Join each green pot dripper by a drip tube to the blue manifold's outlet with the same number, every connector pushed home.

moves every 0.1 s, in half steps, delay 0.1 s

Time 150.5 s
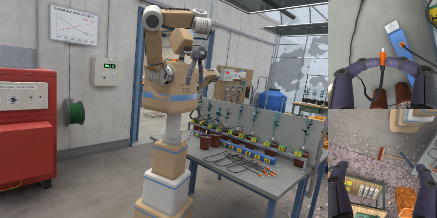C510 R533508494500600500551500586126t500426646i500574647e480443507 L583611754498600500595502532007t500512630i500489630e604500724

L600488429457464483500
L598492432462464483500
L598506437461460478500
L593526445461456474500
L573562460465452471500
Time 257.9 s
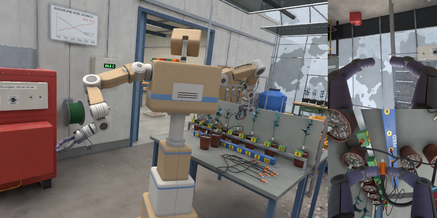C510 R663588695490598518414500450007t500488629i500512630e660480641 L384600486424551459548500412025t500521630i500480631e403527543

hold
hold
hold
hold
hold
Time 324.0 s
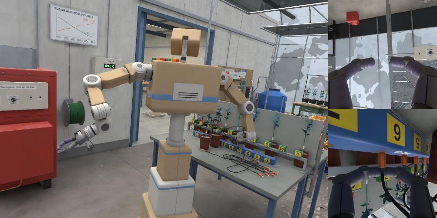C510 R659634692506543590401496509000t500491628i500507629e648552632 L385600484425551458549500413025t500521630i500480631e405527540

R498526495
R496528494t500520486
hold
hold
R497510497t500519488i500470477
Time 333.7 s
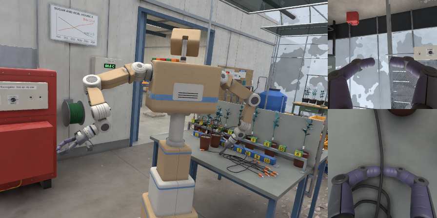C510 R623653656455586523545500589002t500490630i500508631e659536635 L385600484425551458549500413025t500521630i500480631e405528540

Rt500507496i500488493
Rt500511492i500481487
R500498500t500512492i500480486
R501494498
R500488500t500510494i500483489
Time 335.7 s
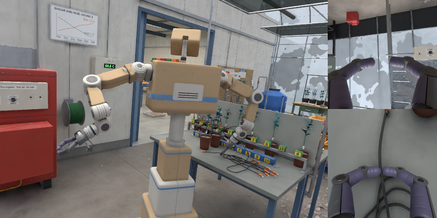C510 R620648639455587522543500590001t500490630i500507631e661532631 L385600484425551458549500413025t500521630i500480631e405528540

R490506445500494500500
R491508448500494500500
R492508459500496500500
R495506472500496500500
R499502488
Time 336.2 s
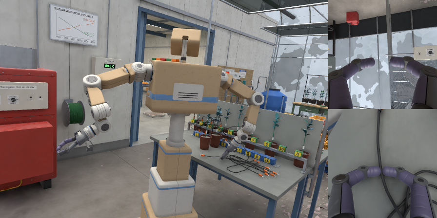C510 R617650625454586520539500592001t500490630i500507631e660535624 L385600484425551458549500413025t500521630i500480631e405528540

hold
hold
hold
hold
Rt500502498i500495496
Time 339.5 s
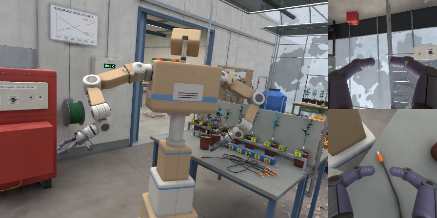C510 R596635628434570526536500593025t500479630i500520631e660534623 L385600484425551458549500413025t500521630i500480631e405528540

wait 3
R487510505502494505500
R474524510504486511500
R464536512504480515500
R461542513505478518500
R464542512504480515500
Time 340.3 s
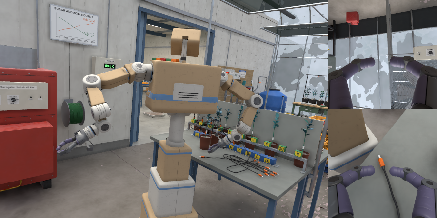C510 R591640629427565521528500596025t500479630i500520631e657540623 L385600484425551458549500413025t500521630i500480631e405527540

R472540509501482512500
R482536507499488506500
R489532506
R495524502498500499500
R499516502
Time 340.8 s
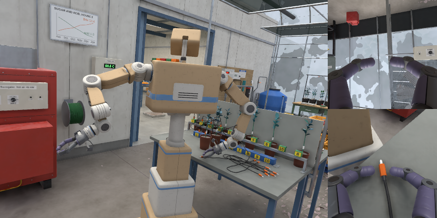C510 R584650631419557513515500599025t500479630i500520631e649552624 L385600484425551458549500413025t500521630i500480631e405528540

R501508503
R499502502
hold
hold
Rt500506500i500495500
hold
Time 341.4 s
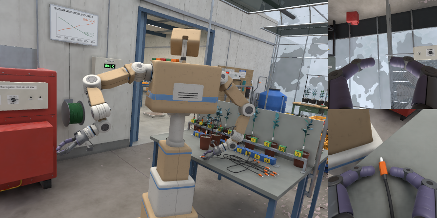C510 R583653631419557513516500599024t500479630i500520630e648554624 L385600484425551458549500413025t500521630i500480631e405528540

Rt500506500
Ri500495500
hold
Rt500502500i500496500
Rt500503500i500495500
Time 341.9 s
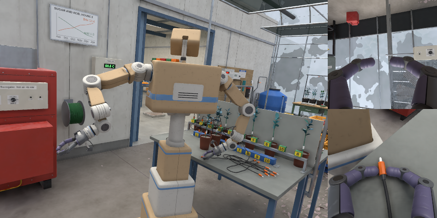C510 R583653630419557513516500599012t500485630i500514630e648554624 L385601484425551458549500413025t500521630i500480631e405528540

Rt500498500i500500501
Rt500506496i500488493
Rt500515489i500476482
Rt500521484i500470473
Ri500471476
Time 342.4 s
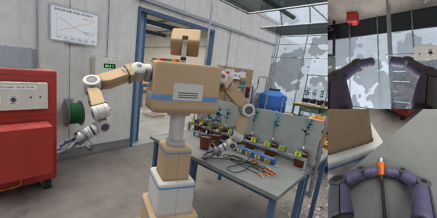C510 R583653631419557513516500599008t500486629i500510629e648554624 L385600484425551458549500413025t500521630i500480631e405528540

R501496503t500522484i500470475
R501488503
R497476503t500521485i500471476
R494466504t500517488i500474481
R492470503t500514490i500478485
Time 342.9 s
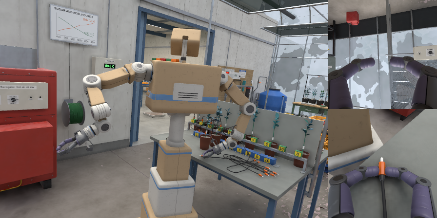C510 R583649631419557513516500599007t500487629i500511630e649552624 L385600484425551458549500413025t500521630i500480631e405528540

Rt500511493i500483490
R499496502499500502500t500510494i500484491
hold
hold
hold
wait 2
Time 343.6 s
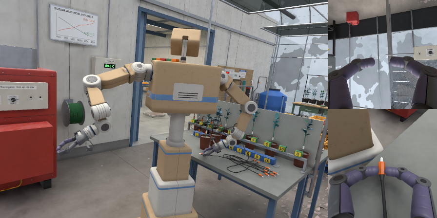C510 R582647631419557513516501599008t500487630i500511630e651549625 L385600484425551458549500413025t500521630i500480631e405528540

R523480493499488493500
R549460483499476487500
R576450473500470480500t500512492i500483489
R592448467500466476500t500514490i500480486
R604450463502466470500t500512492i500483489
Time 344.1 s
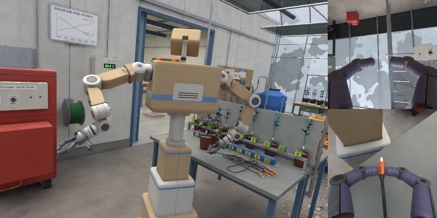C510 R595639626425567499498500600008t500487630i500511630e658538631 L385600484425550458549500413025t500521630i500480631e405528540

R604456463503470469500t500514490i500480486
R605460466505470469500i500480487
R606464469508470468500t500511493i500484491
R609464472511470466500
R609464477514470465500
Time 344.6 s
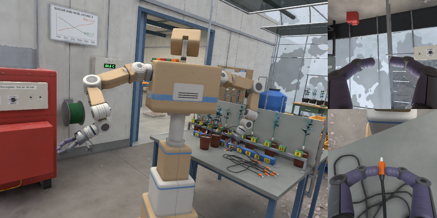C510 R625628616452586485469499595008t500487630i500511630e663515643 L385600484425550458549500413025t500521630i500480631e405528540

R610464484518468464500t500512492i500483489
R610464490521466463500t500514490i500479486
R612464500523464462500t500516488i500477483
R611464510527466464500t500518486i500474480
R608464522530470467500t500520485i500471477
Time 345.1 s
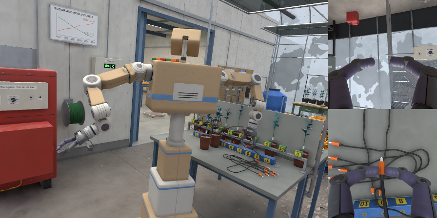C510 R656619613487599493440498580007t500487630i500511630e662504649 L385600484425550458549500413025t500521630i500480631e405528540

R608462533532472468500t500522482i500469473
R604464547531478470500
R596468559529486474500t500523481i500467472
R591472567529490476500t500523482
R588478577530492476500
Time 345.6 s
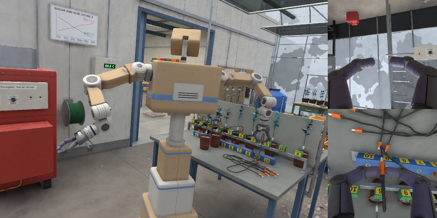C510 R685610625513597520424497565007t500487630i500511630e663504648 L385600484425550458549500413025t500521630i500480631e405528540

R584486586530496478500
R581494589527500479500
R573506592525504483500
R569518596523506484500
R556524584519506487500
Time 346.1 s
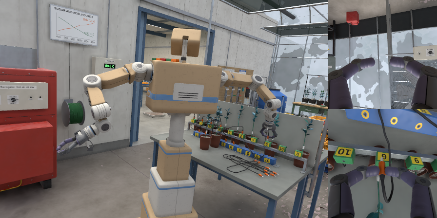C510 R708608649529586542422496563007t500488630i500511631e663506645 L385600484425551458549500413025t500521630i500480631e405528540

R540522566514506489500
R519512535508506493500
R505504513
Rt500522482i500468473
R497498501t500519486i500472479
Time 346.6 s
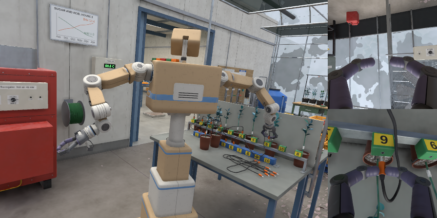C510 R716612660537580548424496565007t500488630i500511631e664511643 L385600484425550458549500413025t500521630i500480631e405528540

Rt500516489i500476484
Rt500512491i500481488
R497498503t500512492i500482489
R495498502
hold
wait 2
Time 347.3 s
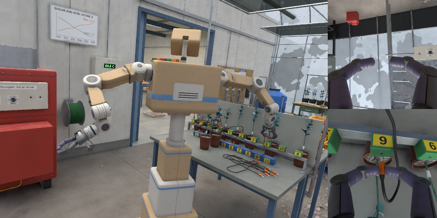C510 R715612660537580548424496565007t500487630i500511631e664511643 L385600484425550458549500413025t500521630i500480631e405528540

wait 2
R498502504
R498506504
R497506501
R497504501
R499504502
R499504502
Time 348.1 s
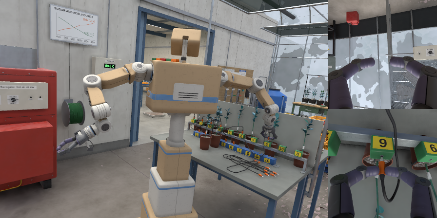C510 R715613660537580548424495565007t500487630i500511631e664512642 L385600484425550458549500413025t500521630i500480631e405528540

R499504502
R497504501
R497504501t500513491i500481488
Rt500515489i500478484
Rt500517487i500475481
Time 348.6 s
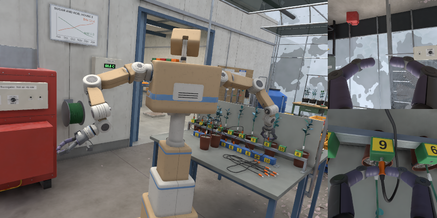C510 R715615660537579548424496565007t500487630i500511631e664513642 L385600484425551458549500413025t500521630i500480631e405528540

Rt500519485i500472478
R499504502t500522482i500468473
R499512502t500523481i500467471
R499522502
R499530502
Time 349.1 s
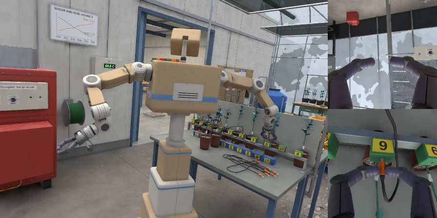C510 R715616660537579548424496565007t500488630i500511631e664514641 L385600484425551458549500413025t500521630i500480631e405528540

R499534502
R499532502
R501530503t500522483
R501524503
hold
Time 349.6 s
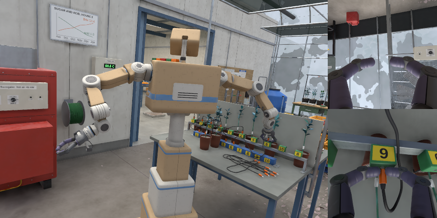C510 R716619660537579549424496565006t500489628i500511630e664518639 L385601484425551458549500413025t500521630i500480631e405528540

hold
R499510502t500516490i500473481
R499500502t500506497i500489495
R499498502t500499500i500500501
R499496502503500499500t500497499i500503500
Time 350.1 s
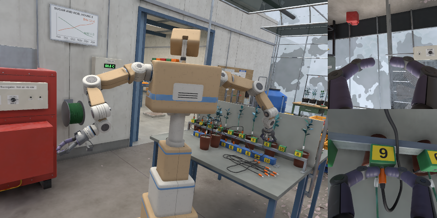C510 R715619660537580548424496565006t500488629i500511630e664517640 L385600484425551458549500413025t500521630i500480631e405528540

R498490504510502493500t500495499i500504500
R500484504517502486500t500494501i500506500
R500478504522504481500
R499476502522504479500t500498502
R497476501523504478500t500500501i500501500
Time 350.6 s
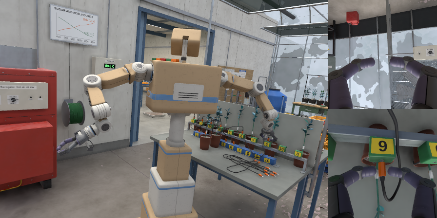C510 R716615661546569557425495566020t500481629i500517630e664518638 L385600484425550458549500413025t500521630i500480631e405528540

R499480502523506478500
R498488504522506479500
R498494504520504480500
R497496501512502488500
R497498501504500495500
